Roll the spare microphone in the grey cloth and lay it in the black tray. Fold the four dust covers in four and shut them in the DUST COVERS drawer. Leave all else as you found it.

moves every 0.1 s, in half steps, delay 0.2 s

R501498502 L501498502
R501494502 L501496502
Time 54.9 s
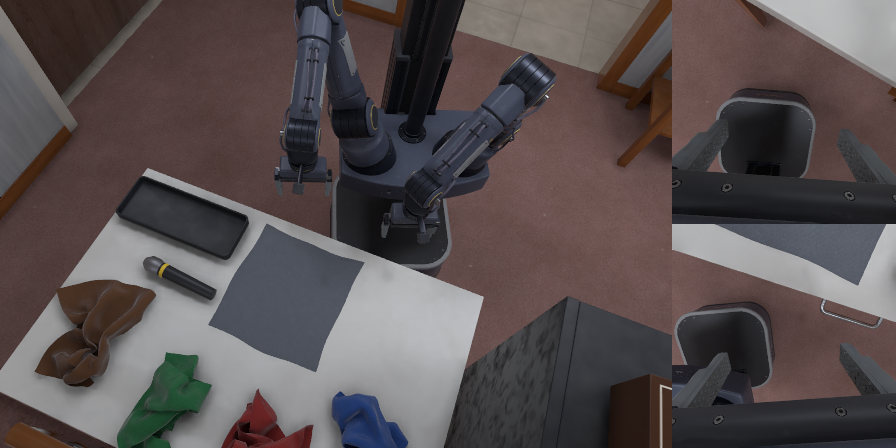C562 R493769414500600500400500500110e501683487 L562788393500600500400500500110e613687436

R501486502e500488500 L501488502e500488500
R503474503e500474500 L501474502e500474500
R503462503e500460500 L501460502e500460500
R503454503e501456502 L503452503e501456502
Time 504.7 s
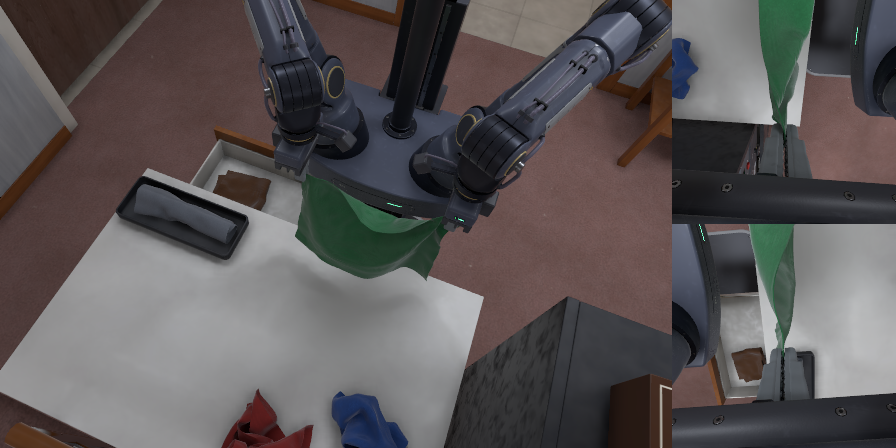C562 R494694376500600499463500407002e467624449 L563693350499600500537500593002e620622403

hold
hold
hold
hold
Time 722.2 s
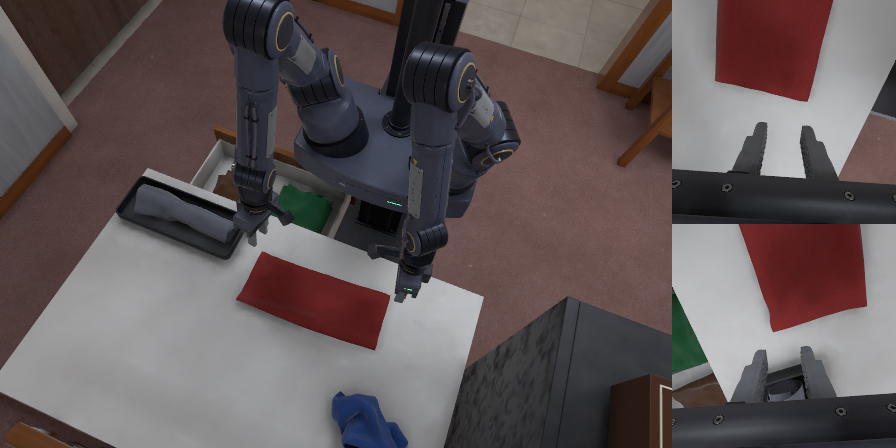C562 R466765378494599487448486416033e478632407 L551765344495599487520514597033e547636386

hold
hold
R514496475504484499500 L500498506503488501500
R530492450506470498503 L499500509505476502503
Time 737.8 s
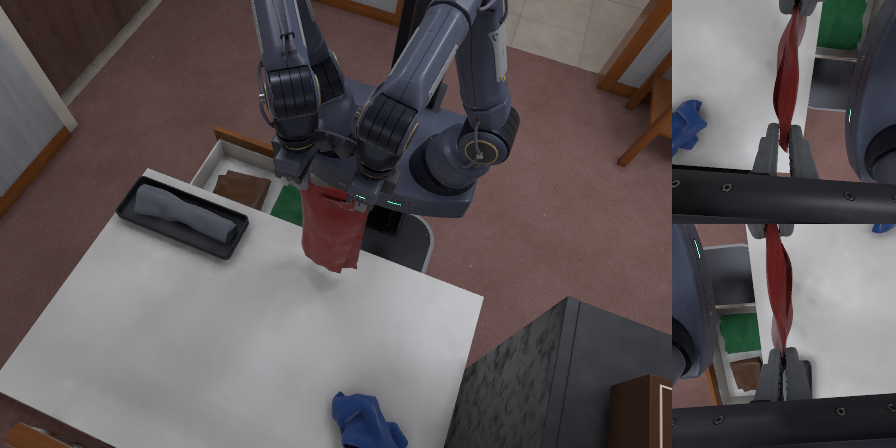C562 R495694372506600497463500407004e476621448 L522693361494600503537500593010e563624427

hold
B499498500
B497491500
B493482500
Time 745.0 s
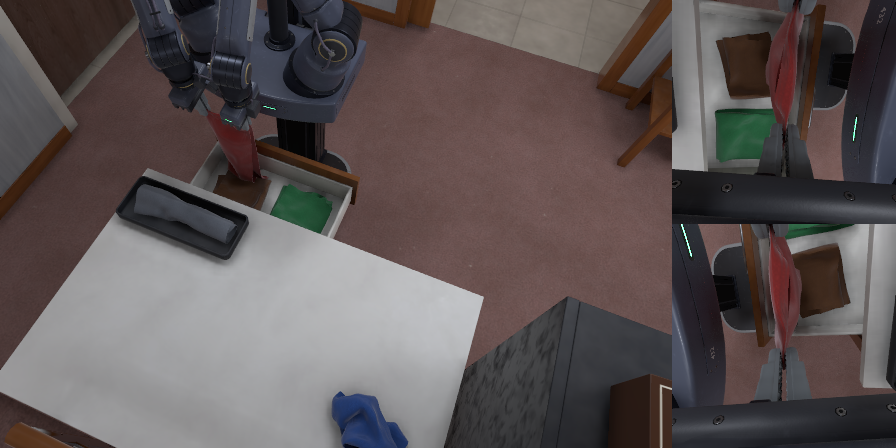C562 R428746456513598513463517409004e402625491 L455745445500598518537483591003e466631487

R486538463496500501500 L486538465496500501500
R486540463 L488540464
R486540465496500501500 L486540465496500501500
R486540465496500501500 L486540463496500501500
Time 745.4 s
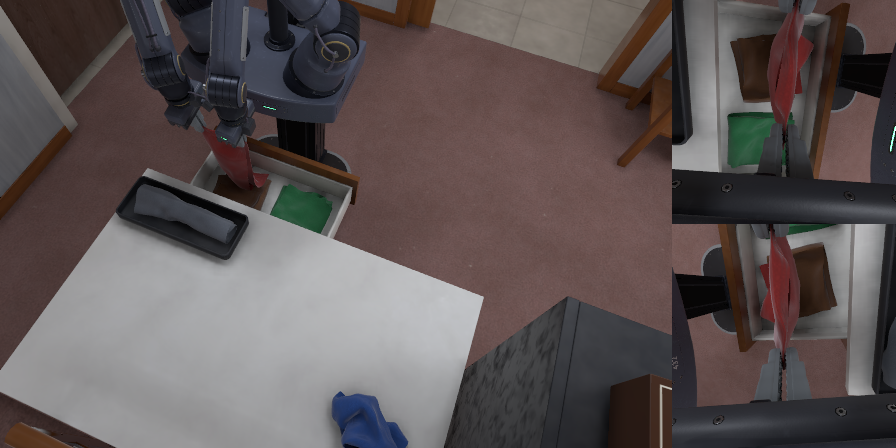C562 R425753448512599512463516408004e402630481 L452753438500599517537484592003e459636479

R486542463 L486540463496500501500
R487540466496502501500 L487540466496500501500
R490538469494500502500 L488538470495500504500
R491536476494500502500e510524466 L491536476495500504500
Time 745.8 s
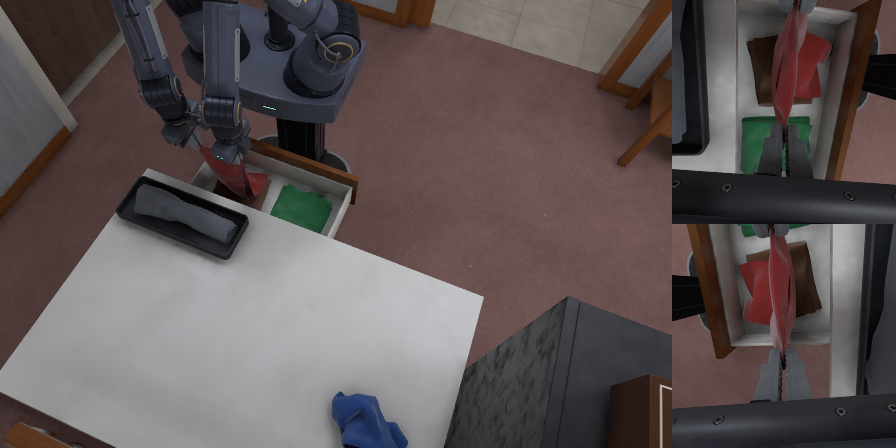C562 R422762441512599510463514408004e402636472 L449762430499599515537486592003e453643470

R491536476494500502500e509524469 L492536475494500502500
R494534479493500503500 L492534479493500503500
R493532481493500503500 L493534481493500503500
R494530483494500502500 L494530485493500503500
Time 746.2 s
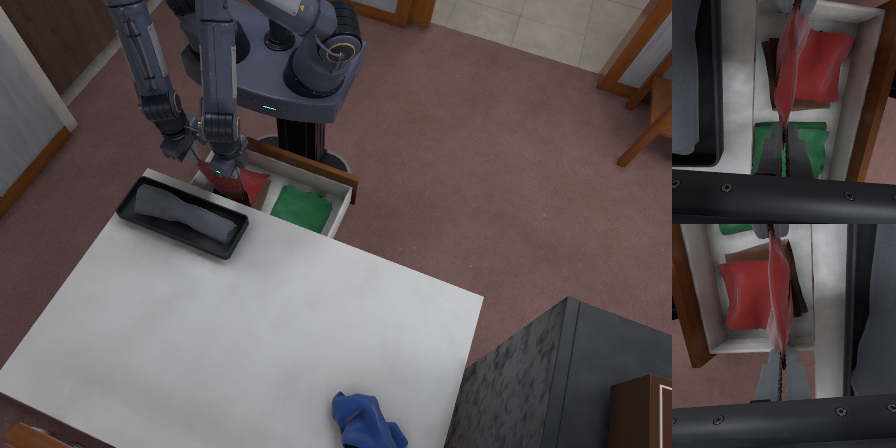C562 R420770435510599506463509408004e403641465 L447770425497599511538491592003e450648464

R495528487494500502500 L497528486494500502500
R497518493 L496516491
L499506498
L501500502498500501500
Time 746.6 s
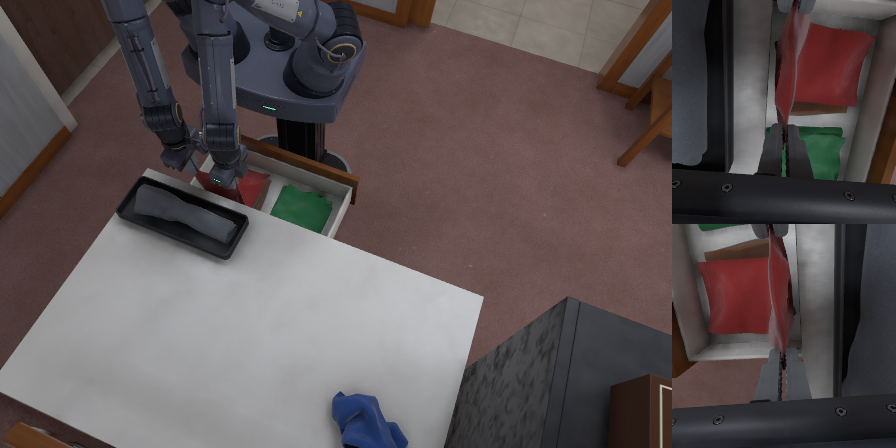C562 R419776432509600503463506407004e404645461 L445776422496600508538494592003e449652461

hold
hold
hold
hold
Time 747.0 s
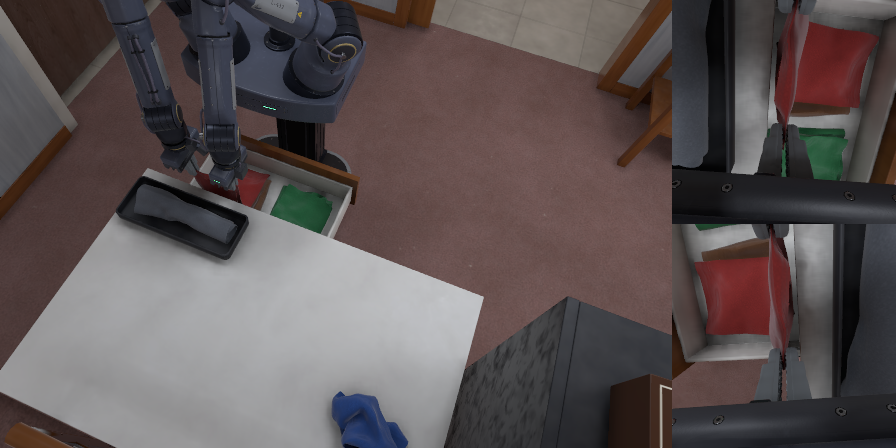C562 R419776432509600502463505407004e404645461 L445776422495600507538495593003e449652461

hold
L500498500
hold
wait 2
R502516506496502501500 L500514506498500501500
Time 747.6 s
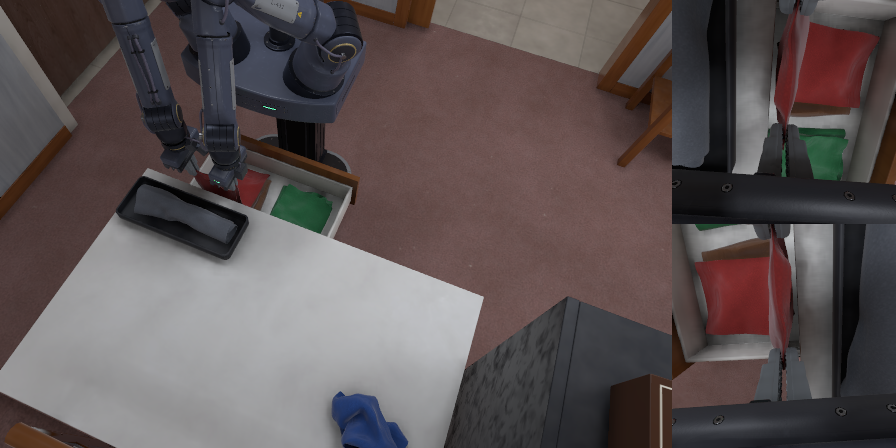C562 R419776432509600502463505407004e404645461 L445776421495600507538495593003e449652461

R502530510494502502500 L500530511494500502500
R502534516493500503500 L504534516493500503500
R503528520493500503500 L505528519493500503500
R509520529 L509520529
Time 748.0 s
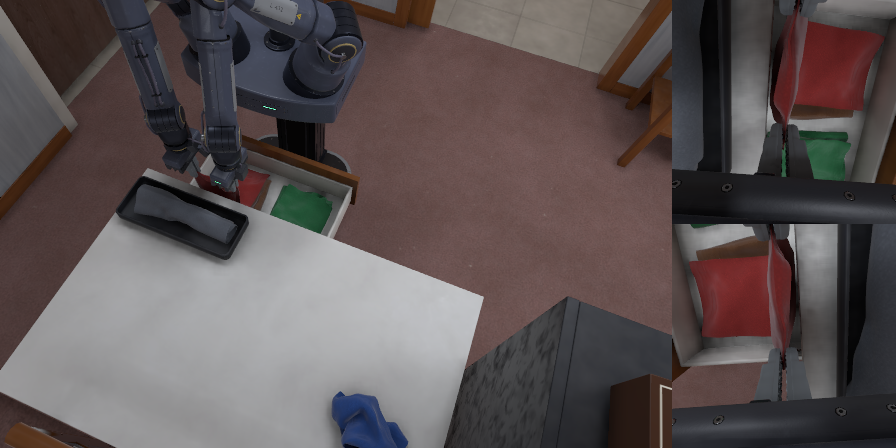C562 R419780434508600499463502407004e406648458 L445780423494600504538498593003e448654459

R514514537 L514514537
R517512545 L519510544
R521512548 L521512548e517490478
R521516548502500499500 L519516548502500499500
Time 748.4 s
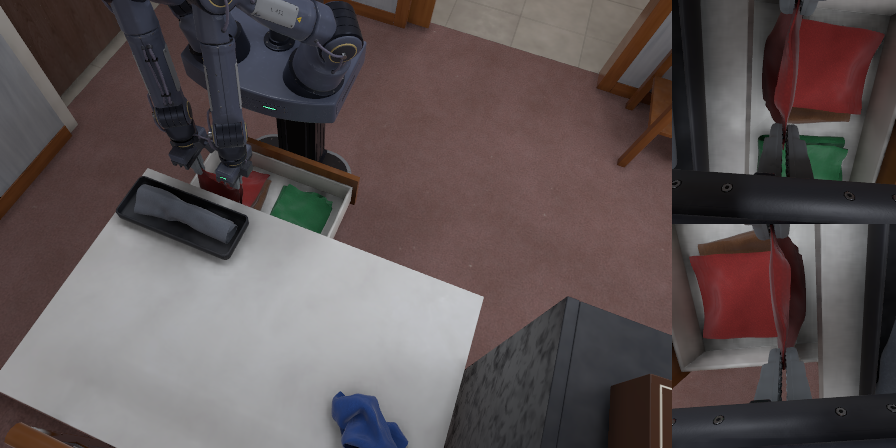C562 R421784441507600497462500407004e410649457 L448784430494600502538500593003e449653458

R520522546506500498500 L518522547506500498500
R520530546507500497500 L518530547507500497500
R517534545507500497500 L519534544507500497500
R518538542509500496500 L518540542510500498500
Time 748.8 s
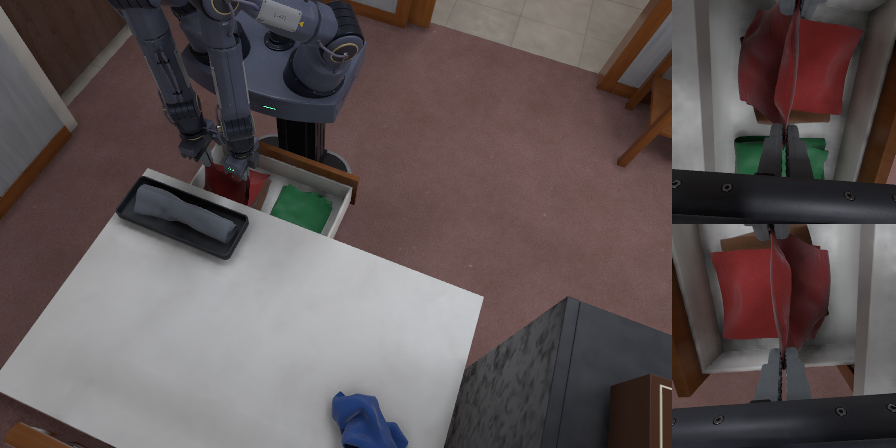C562 R425789450508600500462503407004e414652454 L451789439495600505537497593003e451654452

R517542538511500496500 L518542540512500498500
R515546533511500496500 L514544535511500496500
R512546532511500496500 L512546532511500496500
R511544528509500496500 L511546528511500496500
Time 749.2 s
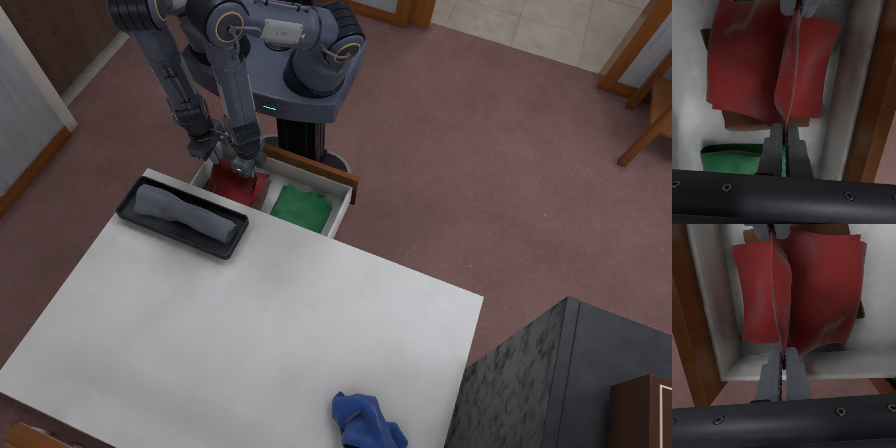C562 R428798458511599507463511408004e414662448 L455797447497599513537489592003e452661443

R509542524509500496500 L511544524509500496500
R507540519509500496500 L509540518507500497500
R506538517509500496500 L508538514507500497500
R505536513507500497500 L505536513509500496500
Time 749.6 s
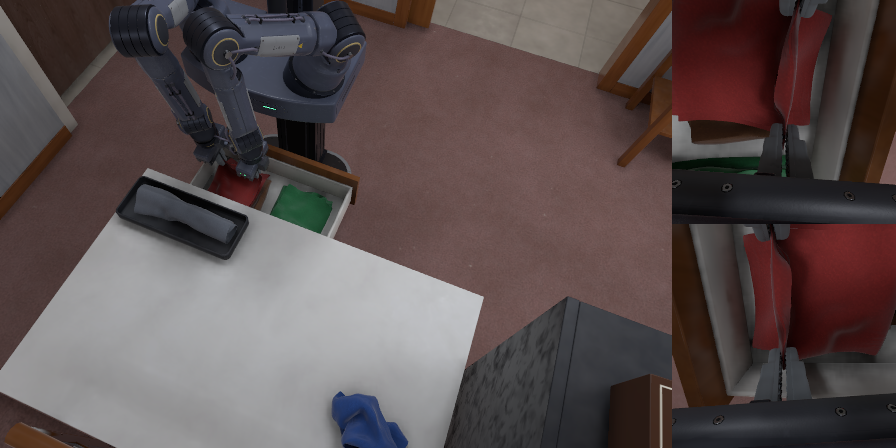C562 R430807462513598514463518409004e412672443 L456806451500598519537482591003e449671438

R504532511507500497500 L504532511507500497500
R503528507507500497500 L503528507506500498500
R503524507506500498500 L503524507506500498500
R501514504 L502514506
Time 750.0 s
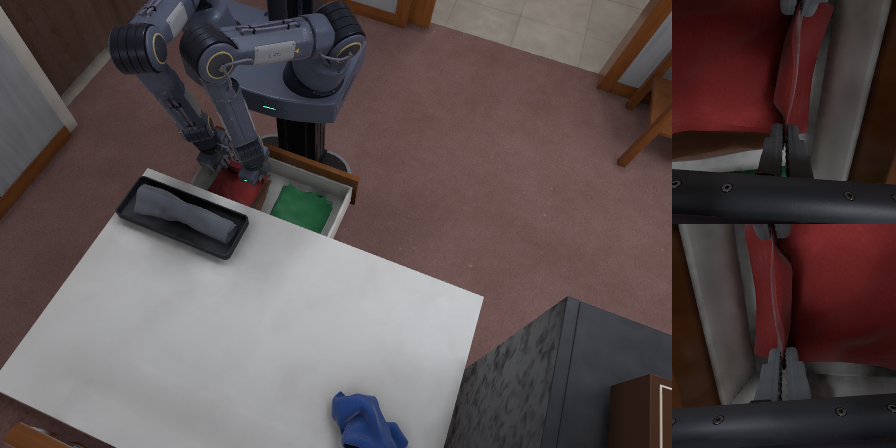C562 R431814465515597520464524410004e409681441 L457813454502597525536476590003e446679439

R501504504
L503500501
hold
hold
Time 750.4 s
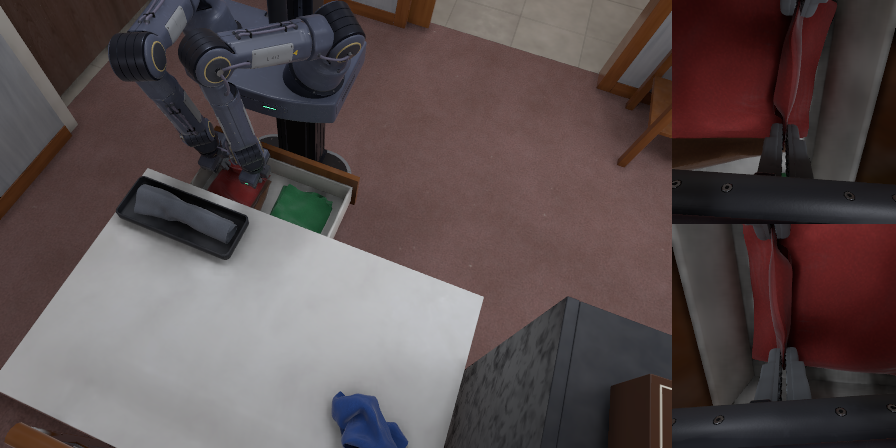C562 R431816465516597521464525410004e409683440 L457815454503596526536474590003e444681440

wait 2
R500500500
R500500500502500499500
hold
R500498500
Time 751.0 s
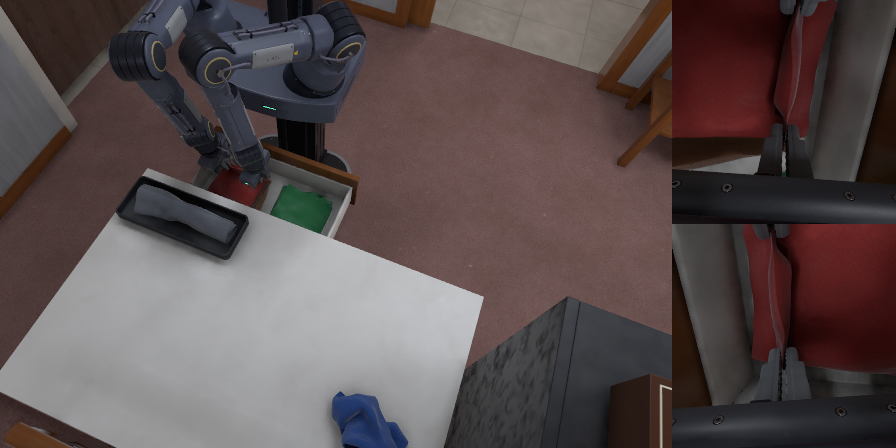C562 R431816465516596521464526410004e409683440 L457815454503596526536474590003e444681439

hold
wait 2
R501500502500500500510 L501500502502500499507
R501500504502500499511 L501500504504500499512
R502500506504500499500 L502500506506500498500
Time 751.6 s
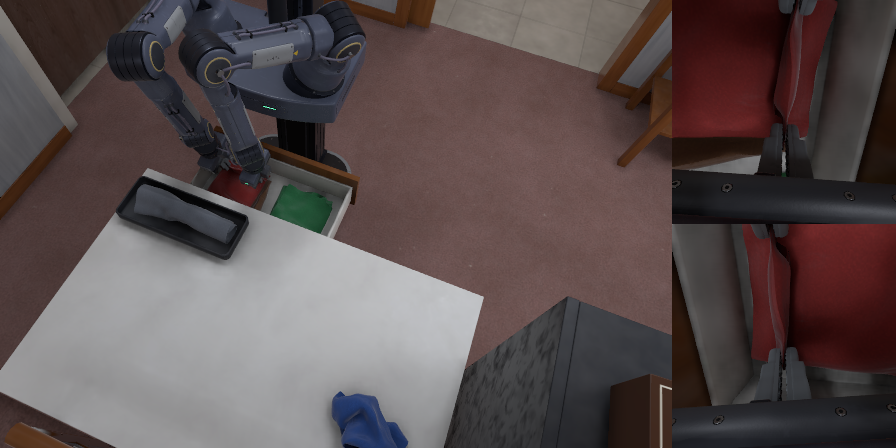C562 R431816465516596522464526410004e408683440 L457815454503596526536474590003e444682440

R502500506506500498511 L502500506506500498516
R502500506506500498500 L502500506504500499500
R502500506506500498504 L502500506504500499505
R503500507504500499500 L505500507504500499500
